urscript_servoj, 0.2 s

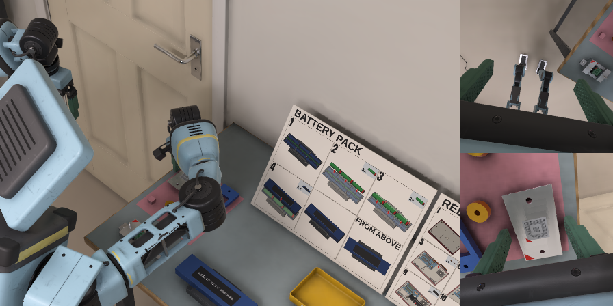R joints 126 28 -103 69 -82 83 57, 632 -212 871, 0 0 -100, 30 96 0, 72. L joints 143 16 -72 84 -69 115 -104, 466 60 1155, 0 0 -100, 0 -100 0, 110. Torso joints 358. Base. Camera -590 -871 2437, 63 27 -73, 42 -91 2
servoj([2.2060, 0.4941, -1.7897, 1.2052, -1.4244, 1.4457, 0.9918]) # right
rq_move(87) # right
servoj([2.4987, 0.2871, -1.2585, 1.4656, -1.2051, 2.0077, -1.8204]) # left
rq_move(0) # left
set_torso([0.358])
set_base([0.000, 0.000, 0.0000])

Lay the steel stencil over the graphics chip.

rq_move(96) # right
